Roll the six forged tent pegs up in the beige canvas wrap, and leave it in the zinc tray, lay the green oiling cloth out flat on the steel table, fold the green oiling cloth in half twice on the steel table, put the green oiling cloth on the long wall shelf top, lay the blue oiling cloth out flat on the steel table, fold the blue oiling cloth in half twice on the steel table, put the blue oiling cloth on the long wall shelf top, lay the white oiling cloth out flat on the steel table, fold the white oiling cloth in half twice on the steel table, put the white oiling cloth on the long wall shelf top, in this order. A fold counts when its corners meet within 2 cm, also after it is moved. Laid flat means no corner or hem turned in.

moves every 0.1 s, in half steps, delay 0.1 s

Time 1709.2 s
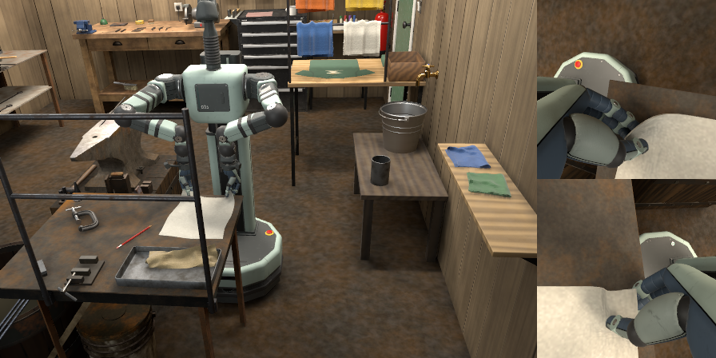C528 R405743671527578444465562570002t513532604i517548605m504546605r489546602e352656682 L448743667463578450451438439007t512470605i518452605m504451605r490451602e501656666

R503496505t499495501i501503501m500505501r500505500 L498496505501500502500t500505500i500495500m500496500r500495500
R503496510500502500500t499495501m500505500r500505500 L499496510501498502500t500502500i500498500m500499500r500499500
R503496517502502499500t499493500i500505500m500507500r500508500 L500496516t500504500i500496500m500496500r500496500
R503496521t500498500i501500500m500502500r500502500 L500496521502498499500t500501500i500499500m500499500r500499500
R504496523t500497500i500503500m500503500r500503500 L499496523t500504500i500496500m500496500r500495500
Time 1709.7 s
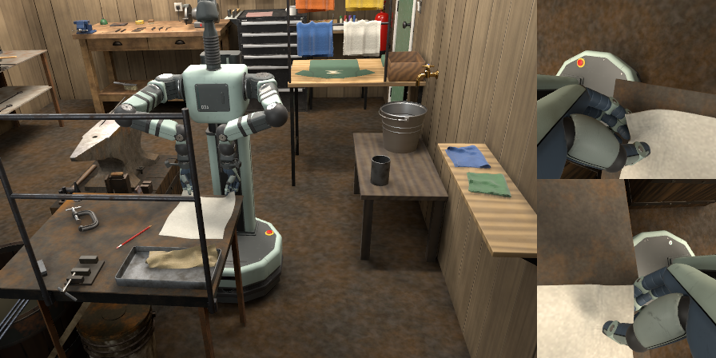C528 R405742674527578444466562571017t513525604i517554605m504554605r489554602e352656682 L447742670462578450452438438016t512475605i518447605m504447605r489446602e501655666

R504496523500502500500 L499496523t500502500i500499500m500499500r500499500e494492497
R505496520502502499500t500495500i500505500m500505500r500505500 L500496521503500501500t500505500i500496500m500496500r500496500e495490498
R504496519t500498500i500501500m500502500r500501500 L499496519t500501500i500499500m500499500r500499500
R504496516503500501500t500496500i500503500m500504500r500504500 L498496517t500504500i500496500m500496500r500496500
R504496516t500498500i500501500m500501500r500501500 L500496516502500499500t500501500i500499500m500499500r500499500
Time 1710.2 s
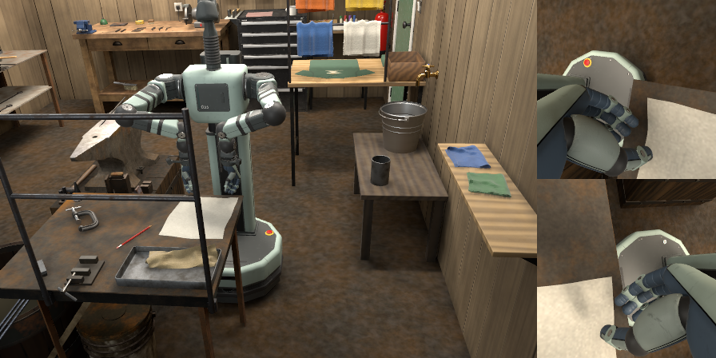C528 R406741679526579445467561572024t513521604i518558605m504558605r489558602e353656681 L447741675463579451453439437024t512479605i518443605m504443605r489442602e498654665

R505494513501500502500t500495500i500505500m500504500r500505500e515488494 L499494514t501504500i500496500m500496500r500496500
R503494514503500501500t500498500i500502500m500501500r500501500e513482495 L499494514502500496500t501501500i500499500m500499500r500499500
R504494511503500501500t500496500i500504500m500504500r500504500 L498496513t500504500i500496500m500496500r500496500
R503496510t500499500i500501500m500502500r500501500 L498496508502498499500t500501500i500499500m500499500r500499500e488492500
R501498506501500502500t500496500i500504500m500505500r500505500 L498498508t500504500i500496500m500496500r500496500e495492498
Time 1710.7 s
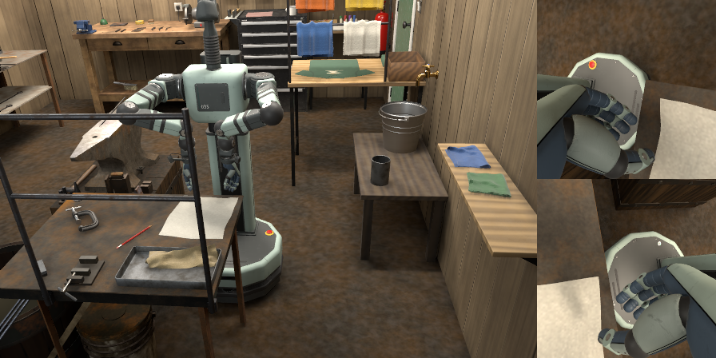C528 R408740682526580446466560573034t512517604i518562605m504562605r489563603e356653680 L447740678465581453452441435032t513482605i518438605m504439605r489438602e496653665

R502498503t500493500i500507500m500507500r500507500 Lt500507500i500494500m500493500r500494500
R502498503t500490500i500510500m500509500r500510500 Lt500510500i500491500m500490500r500490500
Rt500489500i500510500m500510500r500510500 L501498502t500511500i500489500m500489500r500489500
Lt500509500r500492500
hold
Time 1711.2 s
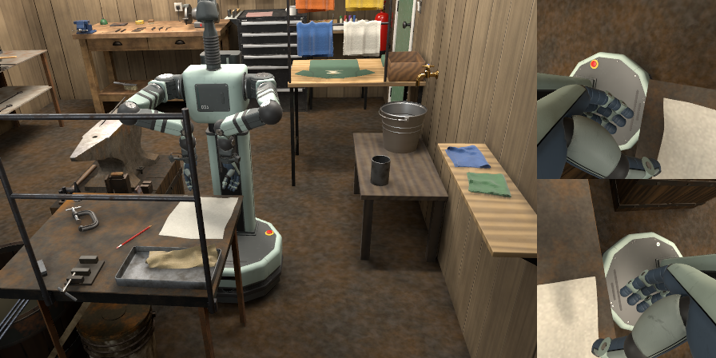C528 R408740682525581447466559573058t512504604i518575605m504575605r489575603e357653680 L447740679465581453452441435056t512495605i518426605m504426605r489426602e496652665

hold
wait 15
R500498500i500501500 Li500499500m500499500r500499500
R502498499503500501500t500499500i500502500m500501500r500502500 L500500500502500499500t500502500i500497500m500498500r500498500
R502500499t500498500m500502500 L499500498503500498500m500497500r500497500
R501500497503500501500 L498500497503500498500m500498500r500498500
